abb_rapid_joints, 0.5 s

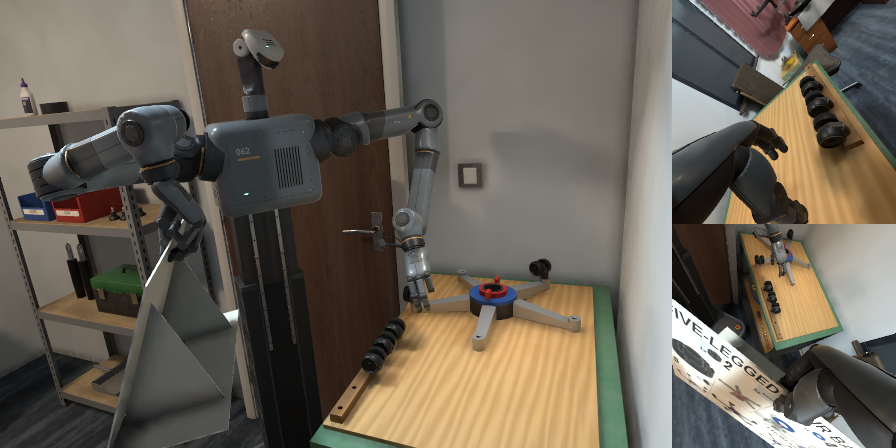R joints 53 81 -33 117 102 -99 -28, 481 -292 1284, -11 -49 -87, 18 85 -50, 0, tips 17 40 123, 24 53 125, 6 53 124, -14 43 56. L joints -12 100 -59 124 -49 -25 105, 306 329 952, 10 20 -97, -88 48 1, 73, tips 17 -2 124, 28 -91 125, 6 -91 125, -13 -40 66. Torso joints 855. Base. Camera 1372 -295 1545, -90 33 -28, 37 92 -10
T_ROB_R: MoveAbsJ [53.2,80.8,-32.9,117.5,101.9,-98.5,-27.5], vmax, fine, tool0;
T_ROB_R: g_MoveTo 0.0;
T_ROB_R: Set_thumb [16.8,39.8,123.4];
T_ROB_R: Set_index [24.0,52.7,124.5];
T_ROB_R: Set_middle [5.6,52.9,124.1];
T_ROB_R: Set_ring [-13.6,43.2,56.3];
T_ROB_L: MoveAbsJ [-12.0,99.6,-58.6,124.2,-49.0,-25.0,104.8], vmax, fine, tool0;
T_ROB_L: g_MoveTo 72.5;
T_ROB_L: Set_thumb [17.1,-2.2,123.6];
T_ROB_L: Set_index [27.6,-91.1,124.7];
T_ROB_L: Set_middle [5.6,-91.3,124.8];
T_ROB_L: Set_ring [-13.1,-40.3,66.4];
Set_torso [854.6];
Set_base [0.0,0.0,0.0];

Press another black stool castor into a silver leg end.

T_ROB_R: MoveAbsJ [52.5,80.3,-32.2,117.7,101.4,-98.9,-27.3], vmax, fine, tool0;
T_ROB_R: Set_thumb [24.3,78.7,100.4];
T_ROB_R: Set_index [22.0,27.1,110.0];
T_ROB_R: Set_middle [5.6,38.0,115.3];
T_ROB_R: Set_ring [-13.5,43.3,56.3];
T_ROB_L: MoveAbsJ [-2.9,89.8,-68.3,127.0,-41.4,-24.1,76.5], vmax, fine, tool0;
T_ROB_L: g_MoveTo 72.4;
T_ROB_L: Set_thumb [17.2,-2.2,123.6];
T_ROB_L: Set_index [27.6,-91.6,124.8];
T_ROB_L: Set_middle [5.6,-91.1,124.8];
T_ROB_L: Set_ring [-13.3,-40.3,66.5];
Set_torso [856.9];
